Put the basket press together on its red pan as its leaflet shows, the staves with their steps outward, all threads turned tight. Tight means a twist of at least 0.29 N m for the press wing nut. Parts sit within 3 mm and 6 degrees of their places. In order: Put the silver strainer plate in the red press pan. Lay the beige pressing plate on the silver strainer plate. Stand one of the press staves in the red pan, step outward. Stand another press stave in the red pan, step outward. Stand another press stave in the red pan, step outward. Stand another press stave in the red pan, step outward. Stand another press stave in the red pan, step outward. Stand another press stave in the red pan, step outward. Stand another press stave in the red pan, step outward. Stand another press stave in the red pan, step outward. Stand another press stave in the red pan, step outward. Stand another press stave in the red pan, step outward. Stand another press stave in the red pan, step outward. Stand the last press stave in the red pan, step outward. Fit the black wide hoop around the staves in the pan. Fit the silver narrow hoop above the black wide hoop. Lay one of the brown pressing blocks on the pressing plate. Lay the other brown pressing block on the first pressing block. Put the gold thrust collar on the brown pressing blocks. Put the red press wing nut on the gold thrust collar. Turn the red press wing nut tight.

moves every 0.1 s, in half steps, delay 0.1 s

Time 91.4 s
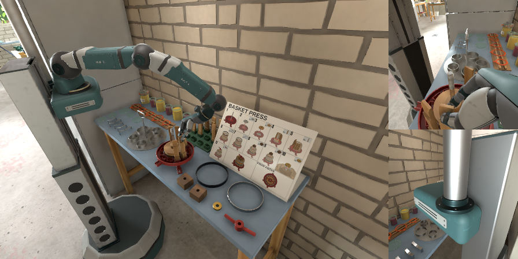C533 R474637445455574450439515578000t516538624i517556625m507545563e444546457

R502504496t500499500i500501500
R500504502t501497500i500503500
Rt501495500i500505500
Rt500493500i499508500m500498503
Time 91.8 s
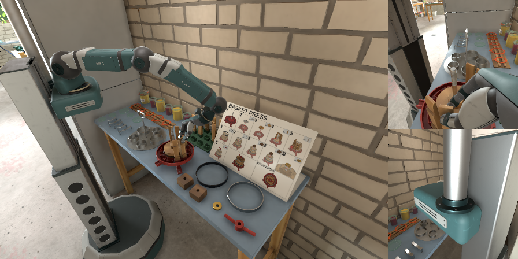C533 R474638443454574451440515579002t516535624i517558625m507545563e444547456

Ri499505500m500499504
Ri499503500m500499508
R500494500
R500474500m500500503
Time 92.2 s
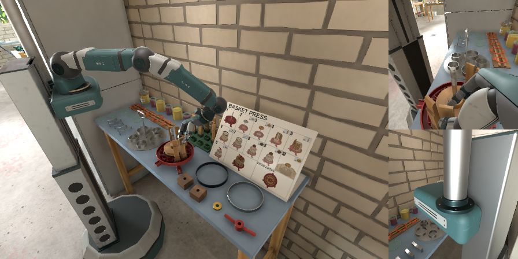C533 R474638443454574451440515579010t515529624i516565626m507543569e444547456

R502452504498502498500m500500502
R507440518490504488500m499500502
R515444537481508475500
R524466557473516459500m500500502
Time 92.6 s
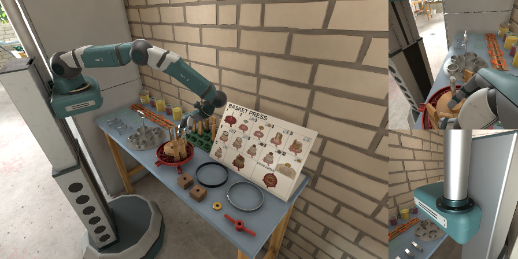C533 R475629446458574448443522579010t515529624i516565626m506543572e443533459

R530490569472522449500
R531504573474528443500
R529508573480532439500
R525510571488534438500
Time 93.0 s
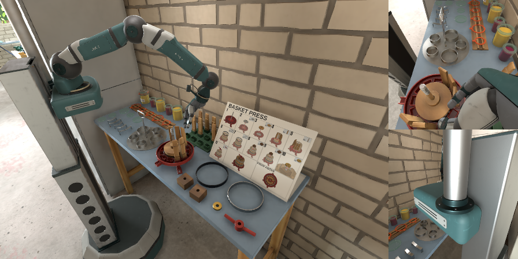C533 R482627460475575439470554579010t516529624i516565626m507543574e437515469

R521512571494534440500
R521514571502536440500
R521516573508538440500
R519514573514538442500
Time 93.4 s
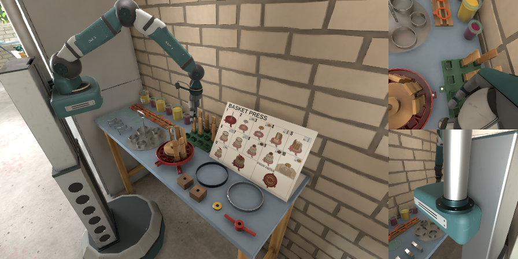C533 R487630476493580441515559579010t516529624i516565626m507543574e431504476

R517512575522536443500
R517510577528536443500
R515510575534534447500
R515518571536530453500
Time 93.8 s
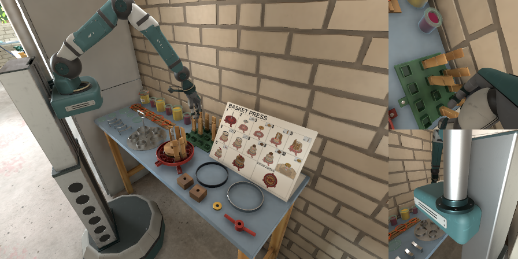C533 R492632491512588454555532577010t516529624i516565626m507543574e427501481

R514530561535526459500t500504500i500495500
R509546540525516473500
R503556520512506486500t499504500i500494500
R500554508504502494500t499504500i500495500
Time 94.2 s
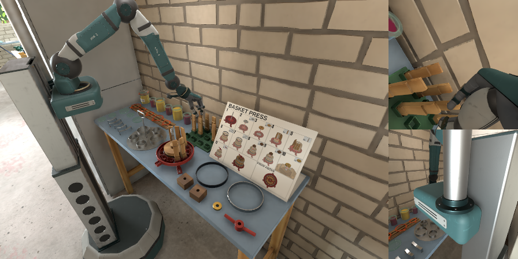C533 R495639502528591470571502571005t516532624i516561626m507543574e431509486

R500542502t500504500
R500524500t500504500
Rt500501500i500497499
Rm500500499
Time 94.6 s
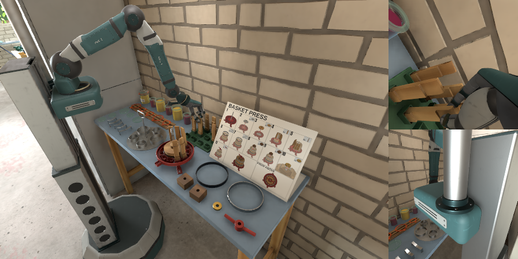C533 R495646502529591471571500570000t515536624i516557626m507543574e434514487

Rt500501499i500496499m500500498
R500494500
R500474500
R500452498498498502500
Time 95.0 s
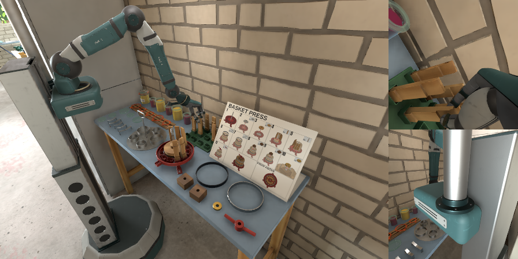C533 R495645502529591471571500570000t515535624i516555626m507543572e433512487

R496440488486488507500
R495442476474478513500m500500499
R491460464461464523500
R490482454455454530500
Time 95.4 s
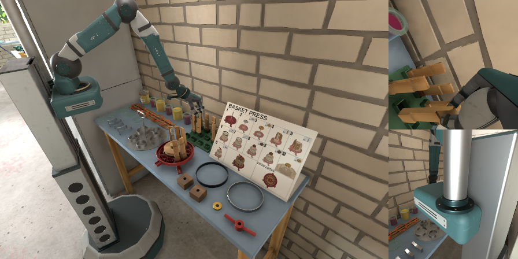C533 R494634499527589462563513577000t515535624i516555626m507543572e427502484

R488494448455448534500
R488498444459444535500
R486496441465442537500
R486492439471440541500
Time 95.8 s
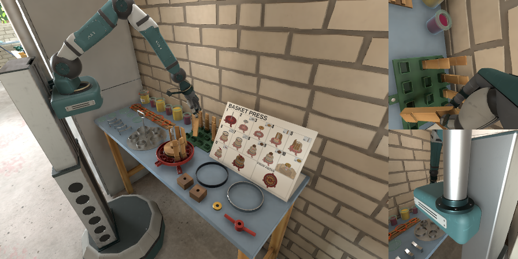C533 R491632488525581446524548584000t515535624i516555625m507543571e428501480

R486488439476440543500
R486486437482440543500
R486486435488438546500
R486484433496438546500
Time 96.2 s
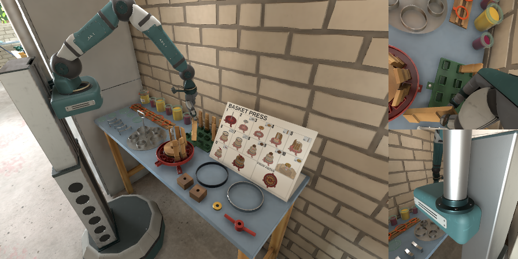C533 R488630475525579445473561575000t515535624i516555625m507543571e430503475

R488486434502440548500
R488488434510442548500
R488494434516444549500
R488500436524448549500
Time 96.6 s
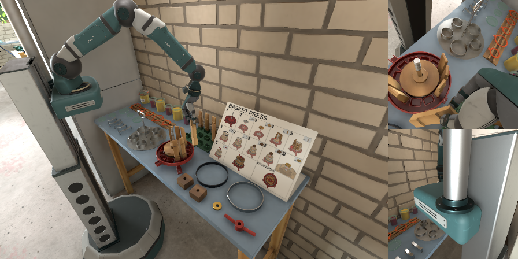C533 R485627462519588458427542554000t515535624i516555626m507543571e435510467

R490504440528452545500
R492506450531460539500
R493508464525472529500
R495508476517482521500
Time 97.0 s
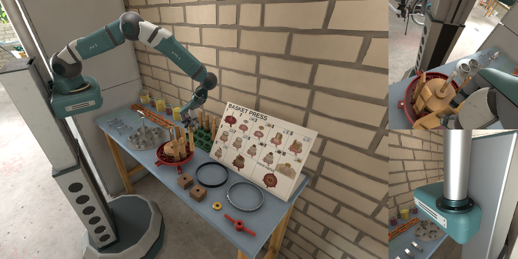C533 R483628450501598481406508532000t515535624i516555626m507543571e440522459

R498504490510492510500
hold
hold
hold
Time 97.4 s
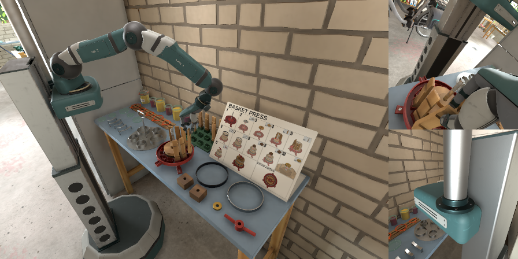C533 R482629448496599487404500527000t515535624i516555626m507543571e441526458

R500500502492508502500
R502500504486518505500
R502502504480524509500
R504502504478526509500
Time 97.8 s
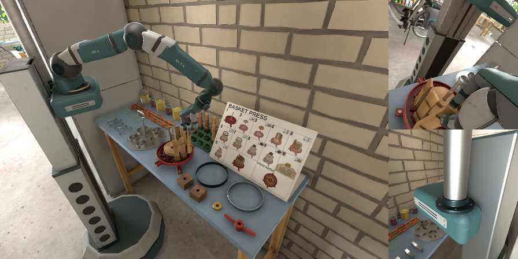C533 R482629449492598481406499535000t515535624i516555626m507543571e442529459

R502502504480524507500
R502500502484516505500
R500500500492508504500
hold
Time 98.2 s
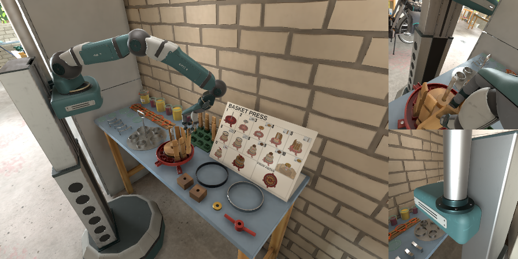C533 R482629449484594470412500548000t515535624i516555626m507543571e443533459

hold
hold
hold
R496502506504494496500t502506499i501495499
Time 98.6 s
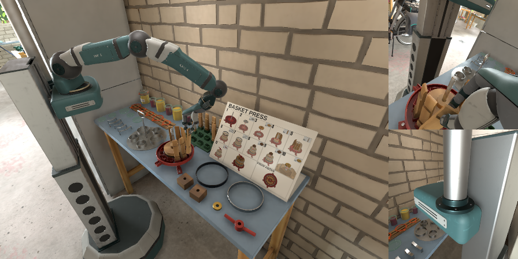C533 R482629449483594470412500548000t515535624i516555626m507543571e443533459

R492504512508488492500t502509498i501493498m500500497
R487504518512482490500
R485506517514480491500i501492497m500500497
R482510513512482490500m500500497
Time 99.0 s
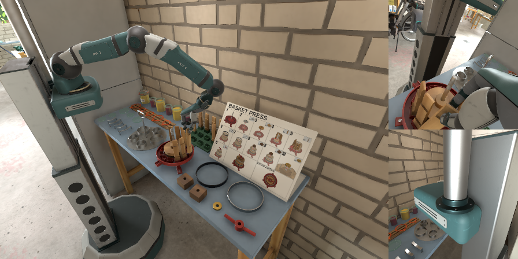C533 R481630452491596474408502540000t516537624i516555626m507543569e441527461

R478512507508488494500m500500497
R482508501504494496500m500500497
R490504500
Rm500501498
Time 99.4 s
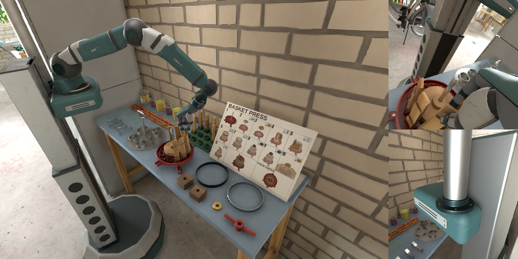C533 R477632453497598479406504533000t516536624i516555626m507543565e440522462

hold
hold
R498500498504496502500
R500502498506494504500
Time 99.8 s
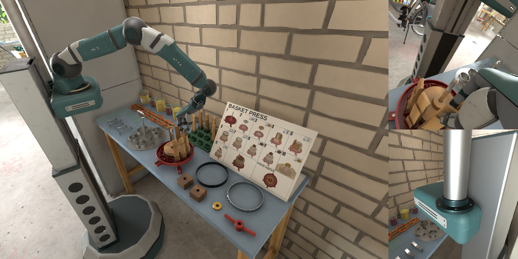C533 R477632453496598480405503532000t516536624i516555626m507544564e440523461

R500502498506494506500
R500504498504496504500
R500506498
R500508500
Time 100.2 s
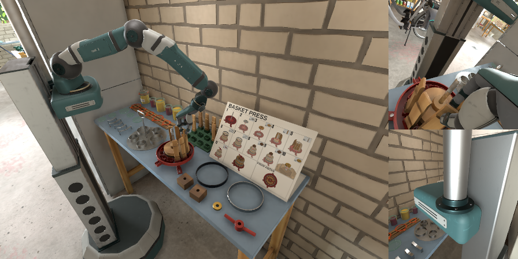C533 R477633453494598482404500529000t516536624i516555626m507544564e441525461

R500510500
R500512500
hold
hold
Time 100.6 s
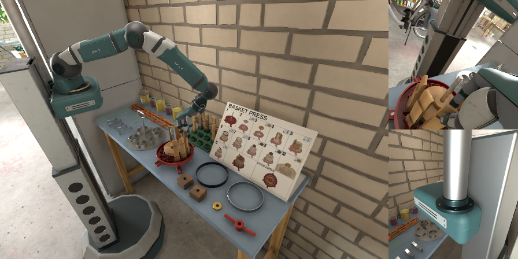C533 R477635453494598482404500529000t516536624i516555626m507544564e441526461

hold
R500504496
R500508492
R500510488500502500500
R500508490500502500500t500506498i501494498m500500499
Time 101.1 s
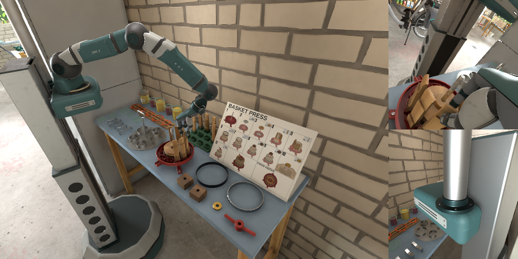C533 R477636452494598483404500530000t516536624i516555626m507544564e441527460

R500508494t500502499i500498499
R500506498t500499500i500501500m500500501
Rt500497500i499503500m500500501
Rt500495500i499505500
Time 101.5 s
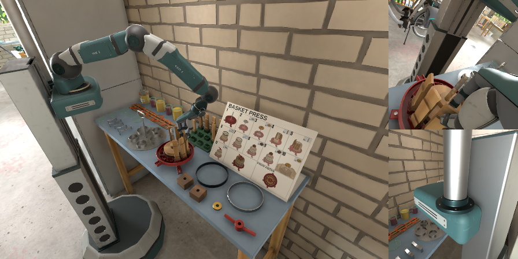C533 R477637450494598483405499530000t515535624i516556626m507545564e442528459

Rt500492500i499510499m500500503
Rt500496500i499507500m500501504
Rm500499506
R500494500m499500504
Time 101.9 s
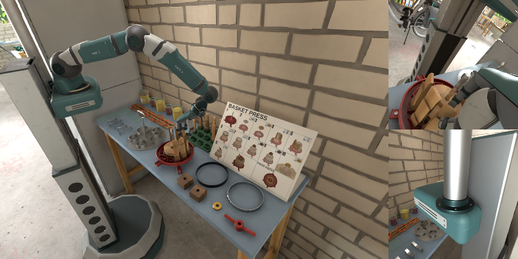C533 R477637450494598483405500530011t515529624i515565625m507545567e442528459

R500472500
R502452504496504498500m500500502
R509444514487512486500m500500502
R519456525477522473500m500500502
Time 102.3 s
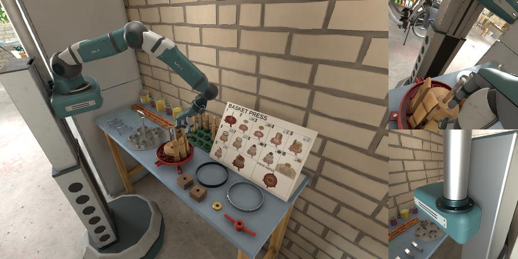C533 R477631451495598481405502532011t515529624i515565626m506544571e439521460

R529480535471534461500m500500502
R535506541472544455500
R539518541476550451500m500500502
R539518539482554449500
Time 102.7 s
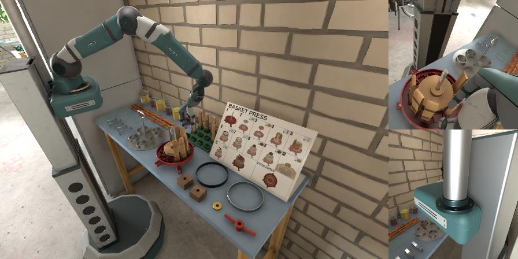C533 R484628458514591461421534551010t515529624i515565626m506544573e435511467

R539516539488556448500
R539514537496556448500
R541512535502556450500
R543510536508558450500
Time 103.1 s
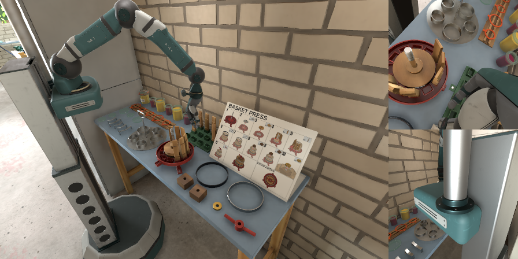C533 R493631466526580446464560571010t515529624i515565626m506544574e433507471

R541510537514558452500
R541510537520556453500
R541508537526556453500
R541506537530554453500
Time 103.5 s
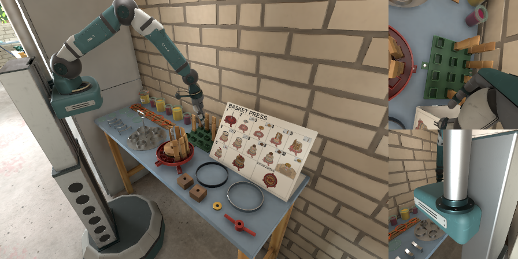C533 R502633472529577443516555582010t515529624i515565626m506544574e432506474

R539502537536550455500
R537504535540548457500
R535512531541544459500
R531524527539536465500t500504500i501494500
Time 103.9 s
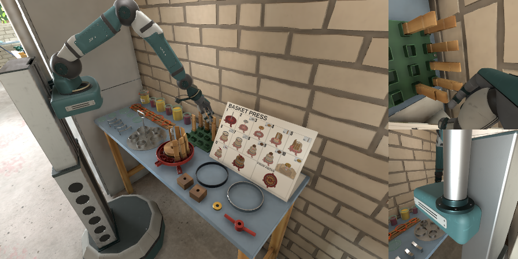C533 R510634480533581451558523578010t515529624i515565626m506544574e433508475

R521542519527524475500
R510554510514512487500t500504500i501494500
R504554504t499503500i500495500
R500542502t500503500
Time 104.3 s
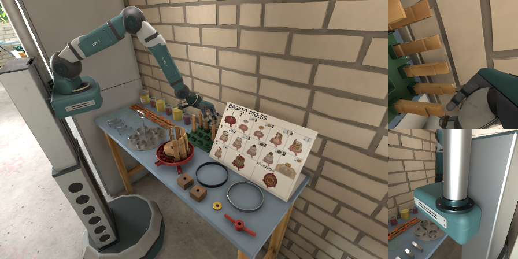C533 R514642483539583460571501570003t515533624i516559626m506544574e438518476

R500522500t500503500
Rt500501500i500497499
Rm500500498
Rt500501500i501496499
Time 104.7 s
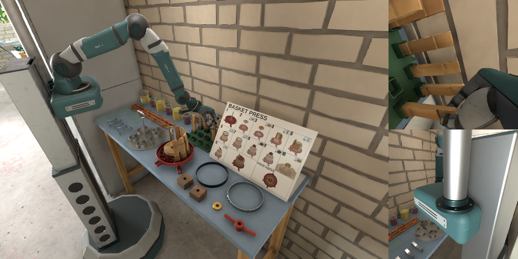C533 R514646483539583460571500570000t515535624i516556626m506544574e439520477

R500494500i500497500
R500474500i500498500m500499499
R498452500504504502500
R496438496514514508500
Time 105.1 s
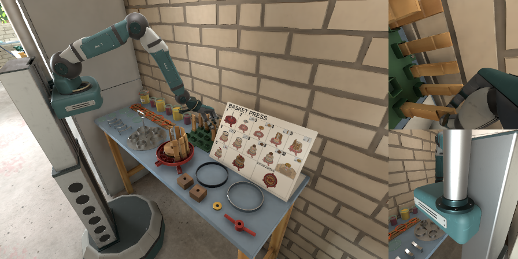C533 R514643483539583460571500570000t515534625i516555626m506544572e437516476

R494442490523528519500t500501499
R495460482533542527500i500499499
R491478478537552533500
R491490478537558533500t500502500
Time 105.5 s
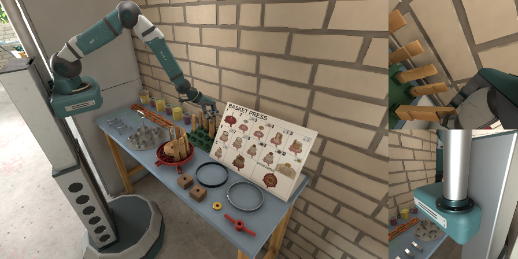C533 R512634481518594470585500552000t515534624i516555626m506543572e433508473

R489494480535560533500
R489496478533562533500i500498500
R487498476531564531500
R485500475529566531500t500503499
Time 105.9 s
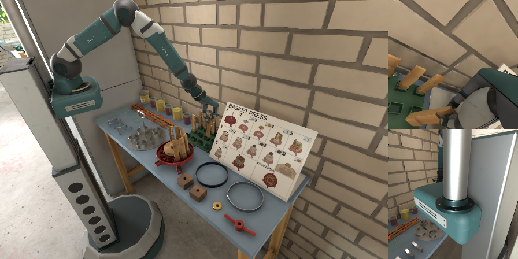C533 R508633478487599493598514514000t515534625i516555626m506543572e433507470

R485500475525568531500
R485498477523568529500t500502499
R483498475519568529500
R481496475517570529500
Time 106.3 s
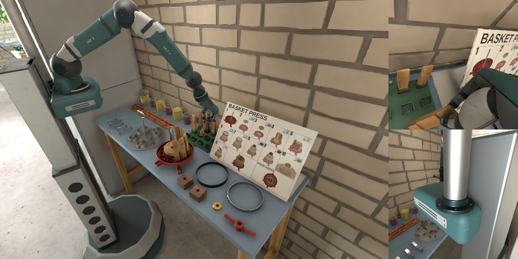C533 R504632474471593522589535472000t515535624i516555626m506543572e434508466

R479496477515570529500
R479494477511570528500t501503500
R479494479509572528500
R479494479505572528500
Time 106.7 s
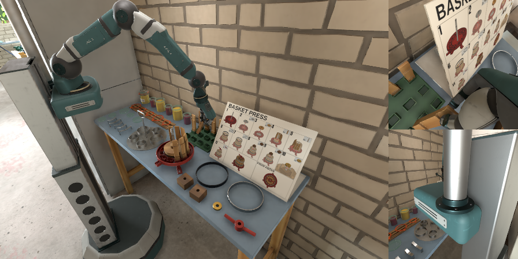C533 R500631471470584546557554438000t515535624i516555626m506543572e434509463

R477494481503572530500t500502499
R477492481499570530500
R477492483495570530500
R477492485491570530500
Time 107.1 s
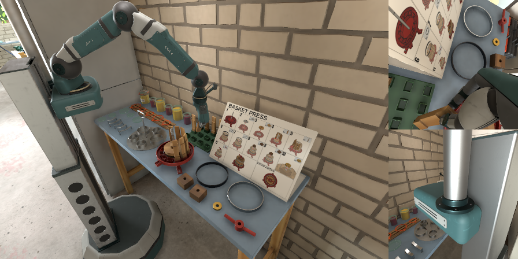C533 R495629467481578560508562422000t515535624i516555626m506543572e435510461

R477494485489570532500
R476496487485568531500
R474496487481568531500
R474496489477568531500
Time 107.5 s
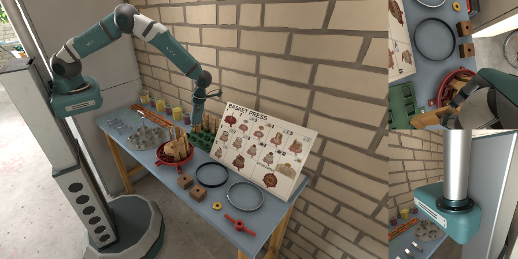C533 R491628464494581559457551426000t515535624i516555626m506543572e436513461

R474498489473566531500
R476500491471564533500
R478500491467560531500
R478502491467554529500
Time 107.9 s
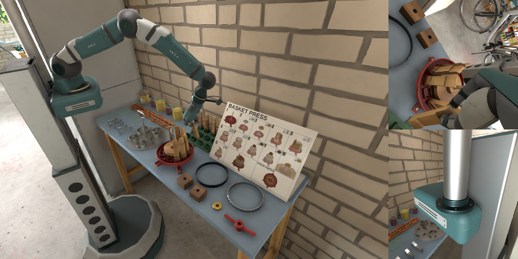C533 R486628461499590543418524448000t515535624i516555626m506543572e438519461

R480502493469544525500
R488500496477532519500
R492500498486520511500
R496500498494508506500
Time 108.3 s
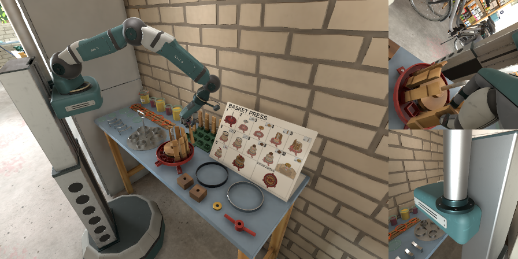C533 R483628459494597525404502472000t515535624i516555626m506543572e440524461

R498500500498502502500
R500500500
hold
R498500498t501505499i501495498m500500499
